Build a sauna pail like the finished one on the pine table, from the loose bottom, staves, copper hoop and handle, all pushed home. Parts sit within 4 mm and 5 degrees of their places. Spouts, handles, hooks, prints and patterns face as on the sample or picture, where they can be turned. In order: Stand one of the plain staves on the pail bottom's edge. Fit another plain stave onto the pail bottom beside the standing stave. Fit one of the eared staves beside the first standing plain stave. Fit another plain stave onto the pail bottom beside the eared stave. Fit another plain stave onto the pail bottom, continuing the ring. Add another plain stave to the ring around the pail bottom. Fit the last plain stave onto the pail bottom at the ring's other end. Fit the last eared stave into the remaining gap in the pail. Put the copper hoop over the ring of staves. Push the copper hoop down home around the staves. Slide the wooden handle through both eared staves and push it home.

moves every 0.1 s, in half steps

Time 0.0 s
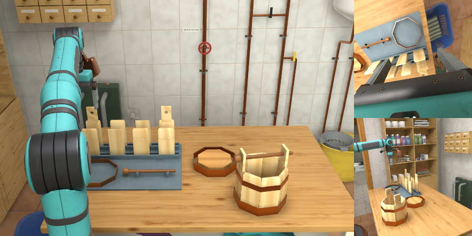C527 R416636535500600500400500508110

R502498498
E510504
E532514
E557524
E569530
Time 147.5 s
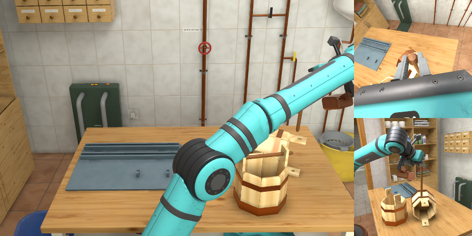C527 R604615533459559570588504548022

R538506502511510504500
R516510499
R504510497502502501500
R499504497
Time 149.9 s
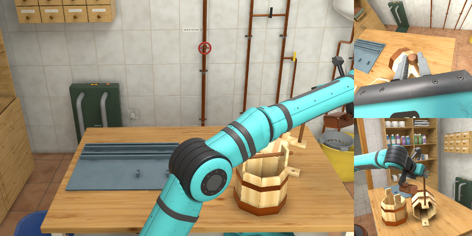C527 R609628533461553575589502545022

R498550499499500502500
R497558501
R497560501
R496562500497500501500
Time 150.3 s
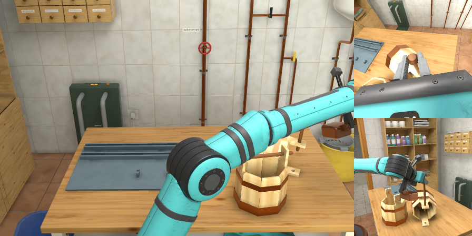C527 R609638533461553576589502545022

R497562501
R497562501499500502500
R496562500
R496560500499500502500
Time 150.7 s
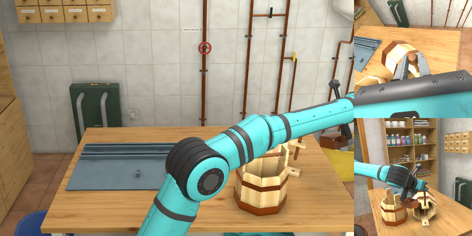C527 R609646533460552576589503545022

R496554500
R497544501
R498528499497500501500
R498516499
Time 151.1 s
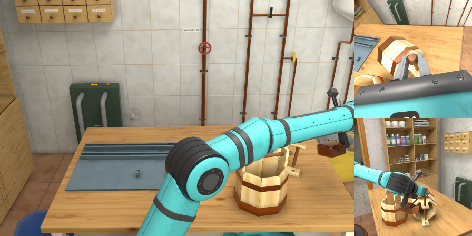C527 R608654534460551576589504545022

hold
hold
hold
R496512500496500498500
R495522502496500496500
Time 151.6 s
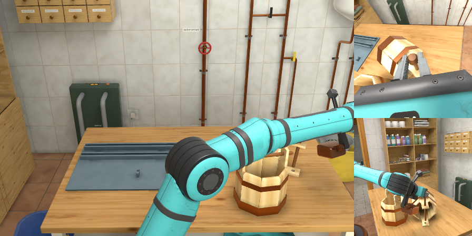C527 R608655534460552576589504545022

R494530504494500495500
R495532502
R495530502
R496526500
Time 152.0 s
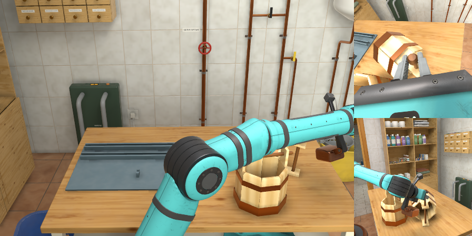C527 R608660534461554575589503545022

R496518500
hold
R498506499
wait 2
R496500498
R496492496499500497500
R488484501496496494500
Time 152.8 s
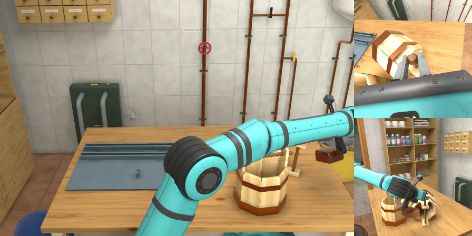C527 R608661534461554575590503544022

R478474505493494488500
R465464512490488479500
R455456517489484474500
R447454524486480470500
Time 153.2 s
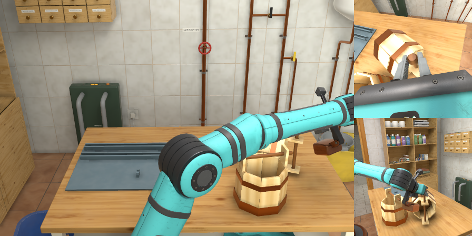C527 R603656536463562569587496550022

R440454528486478469500
R434454532486476466500
R428454532484474466500
R422458532483472463500
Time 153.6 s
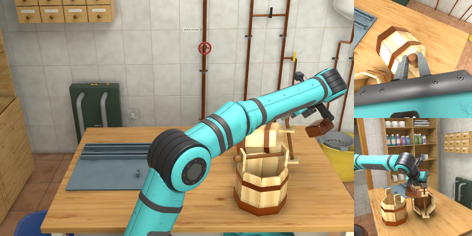C527 R593649541468575558577485562022

R418462535482470462500
R414468533481468461500
R411472530480466463500
R408478526480466462500
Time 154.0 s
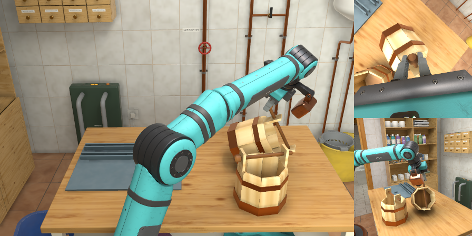C527 R578643547478588543560478577022

R407486524479468463500
R404492519479470461500
R404496514479470461500
R404502511480472461500
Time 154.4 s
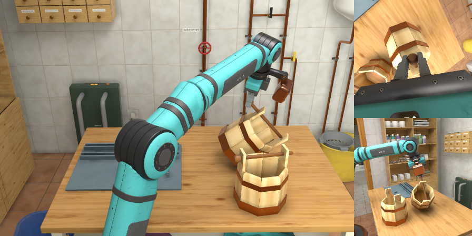C527 R562642551493596528539477589022

R405506506480472463500
R404514501477476461500
R407520497478476461500
R408526494480478460500
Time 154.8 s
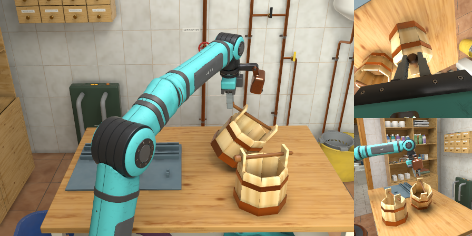C527 R546645552512598515519483597022

R411532493480480461500
R414538491480484461500
R418542489480486462500
R427544489481490465500
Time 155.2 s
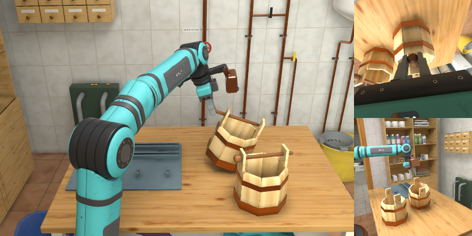C527 R531651551534594507504491600022

R440542491485492469500
R454536493487496474500
R466532494490498480500
R474526494492500484500
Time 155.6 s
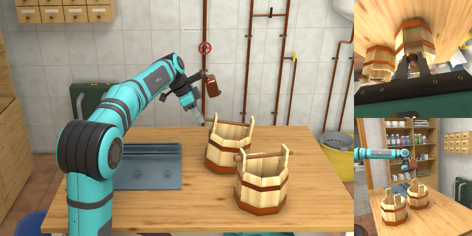C527 R522659550549587501499500600022

R478522496492500484500
R480518496494500486500
R484514498496500488500
hold
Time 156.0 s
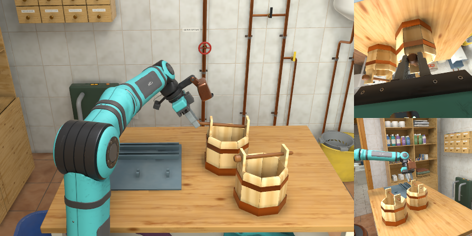C527 R518662550557582498499503600022

hold
hold
hold
R500502498500502500500
R500502500500504498500
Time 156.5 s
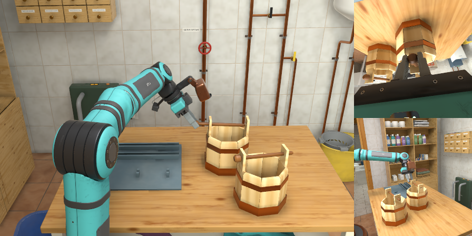C527 R518663550559581498499504600022

R500504500500504494500
R500504500500504494500
R502504500500504494500
R504504500500504496500
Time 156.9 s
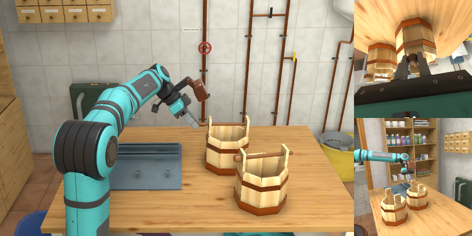C527 R518663550562578496501504600022

R508502500
R508502498
R506502498500500500500
hold
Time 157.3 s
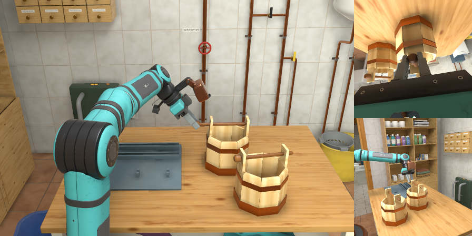C527 R519664550563577495502504600022

R502500498
hold
hold
R502500498500500502523
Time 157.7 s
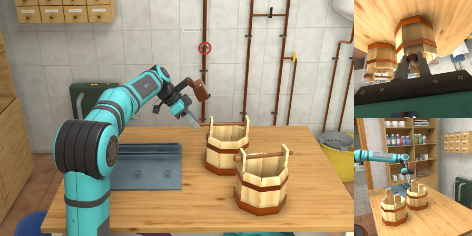C527 R519664550563577495502504600022

hold
hold
hold
R496490498
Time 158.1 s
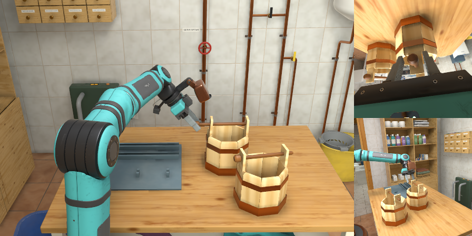C527 R519664550563578495502504600045

R492476498
R486456500500496502500
R480434500500488504500
R482426502498474512540
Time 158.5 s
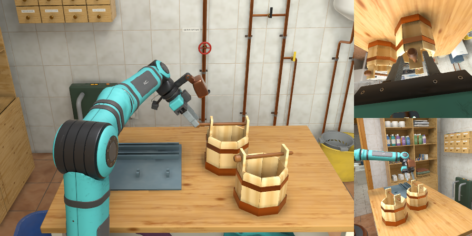C527 R517658551562578497500504600045

R488436504498454520540
R500454506495438528532
R507474505491428529500
R511486505487424530500
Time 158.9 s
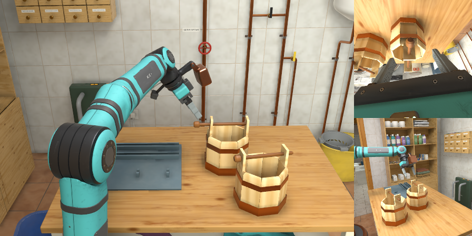C527 R516650552549587512467506594088

R513492500484424528500
R512494497480424528500
R514494497477424525500
R514492496474422522500
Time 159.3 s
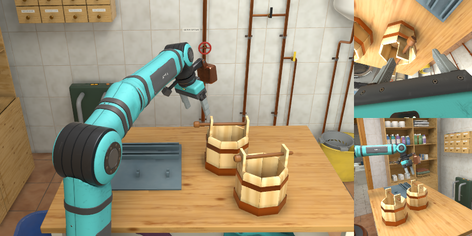C527 R519649552526595518428507569088

R514492495473422518500
R516494491471424514500
R516496491469426511500
R516504491473436507500
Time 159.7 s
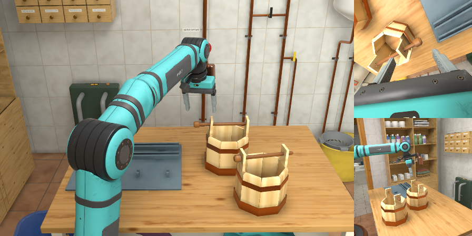C527 R521648551511599511406507534088

R512514492476448505500
R507524495484466501500
R504530496492482499500
R500526496
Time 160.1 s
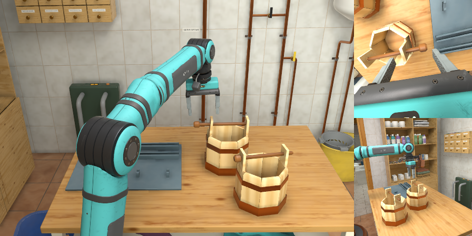C527 R524652550507600500400507503088

R498514496500498500500
hold
hold
hold
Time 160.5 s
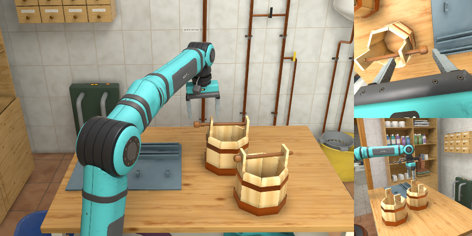C527 R524654550507600500400507502088

hold
R498512500
R500526500
R500536500498500500500
R500532500
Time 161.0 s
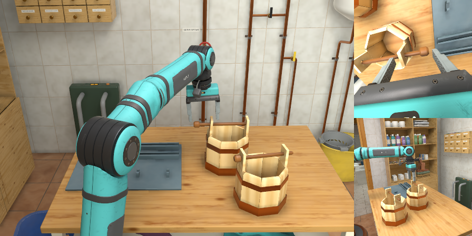C527 R524658550507600500400507502088

R498522500
hold
hold
R498496496500500500472
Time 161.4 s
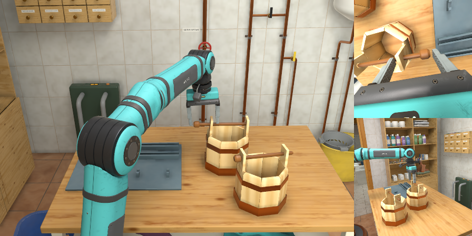C527 R524661551507600499400507502088

R504496498
R510496498500500500460
R512498498500500500460
R506500498500500500460
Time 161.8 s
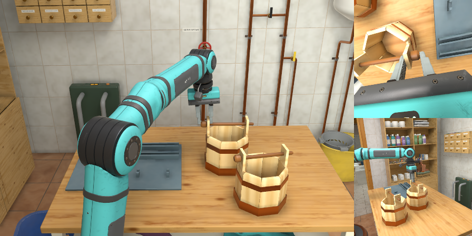C527 R525660550506600499400506502031

R502500498500502498469
hold
hold
hold
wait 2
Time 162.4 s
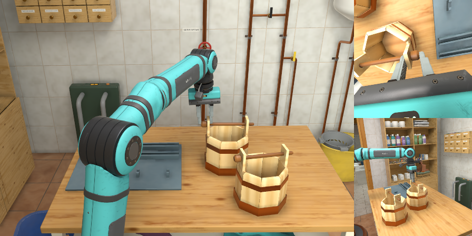C527 R525660550505600499400505502030

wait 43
R502508498
R502516498
R502524498
R502530498
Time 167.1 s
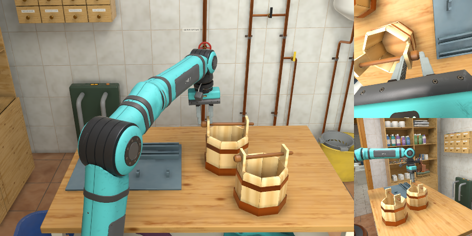C527 R525660550506600499400506502030

R504530498500500498500
hold
R504524498
R504516498
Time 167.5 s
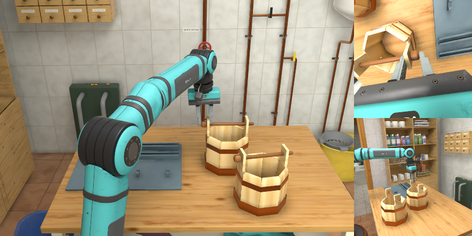C527 R525660550506600500400506502030

R504510498
R504504498
hold
hold
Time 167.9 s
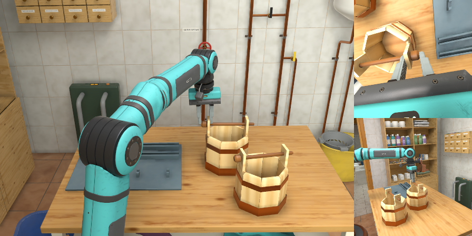C527 R526660550505600500400505502030

hold
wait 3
R500504498500500496510
R500504498500500496505
hold
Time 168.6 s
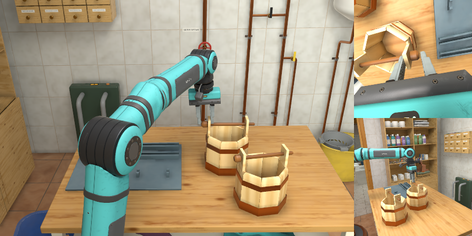C527 R526661551506600500400506502035

hold
hold
R500490496
R500478496500500500510
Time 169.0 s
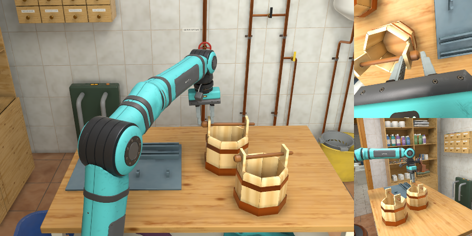C527 R526660551507600499400507502035

R498458496500494500500
R496444498500486500500
R496446498500466502500
R496460498500448502500
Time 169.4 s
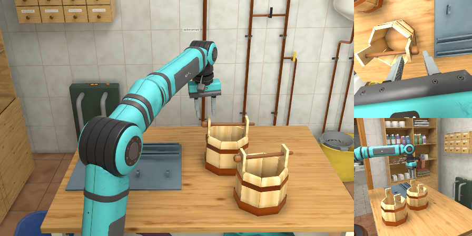C527 R526652550506600500401506490045

R494476498500432502500
R492486499500426502500
R492490498499422504500
R494492498499422504500
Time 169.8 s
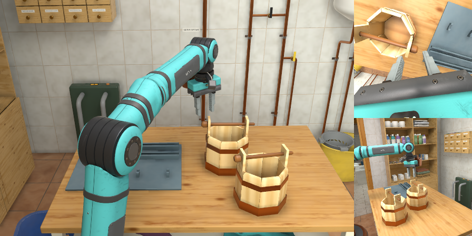C527 R525650550505600502412505453045

R495492497498420504500
R494492498498420503500
R493492499497420503500
R493494498497420503500
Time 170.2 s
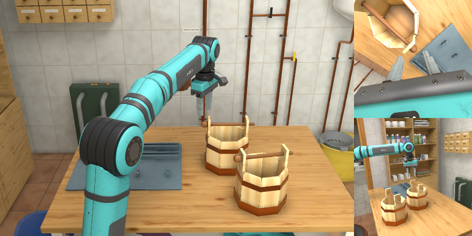C527 R524649550501600502449502414045

R493496497497424502500
R494498497496428502500
R495508498498440501500
R495520497498452499500
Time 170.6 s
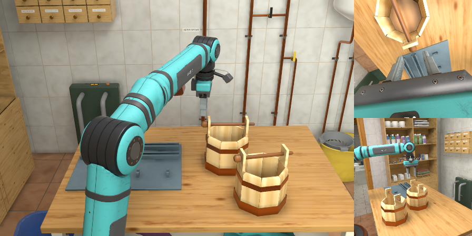C527 R524650550499600501488500401045

R497528496498472498500
R498528496500486500500
R498520498
hold
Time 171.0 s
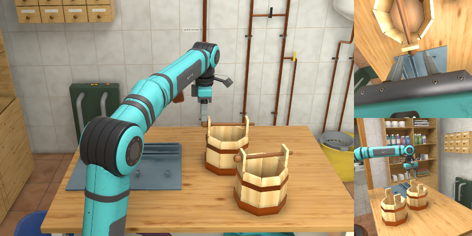C527 R524655550499600500498500400045

hold
hold
R500506498
R500518498498500498500
R500534498
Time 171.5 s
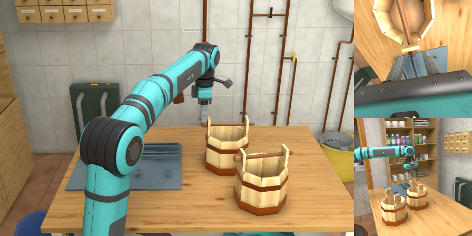C527 R524656550500600500497500400045

R500544498
R500538498
R500528498
hold
